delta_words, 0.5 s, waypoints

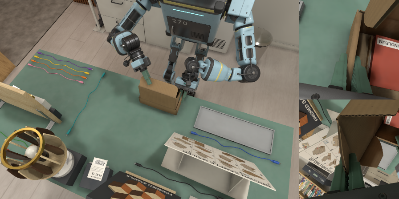R -48 825 536, 40 59 -71, 30 65 70, 2. L 120 1002 525, -24 79 -57, -92 0 39, 9. Base. Camera 1913, -5 88 47, 100 6 0

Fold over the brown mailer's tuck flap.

R right 5 down 12 away 8 tipnear 19 tipleft 8 close 1 L right 0 tipaway 0 close 9
